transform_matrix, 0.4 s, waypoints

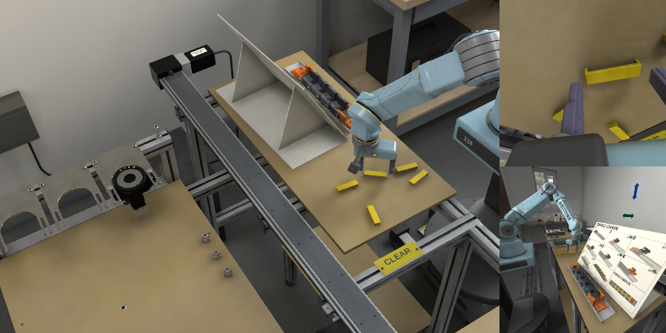R 496 -114 35, 0 0 -100, -74 68 0, 66. Base. Camera 1260 767 1272, -30 -62 -73, -86 50 -7
matrix: -0.676 -0.737 0.002 0.496 -0.737 0.676 -0.002 -0.114 0.000 -0.002 -1.000 0.035; gripper: 0.066
base: 0.000 0.000 0.000

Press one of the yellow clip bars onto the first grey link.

matrix: -0.677 -0.736 -0.001 0.494 -0.736 0.677 0.010 -0.112 -0.007 0.007 -1.000 0.015; gripper: 0.026
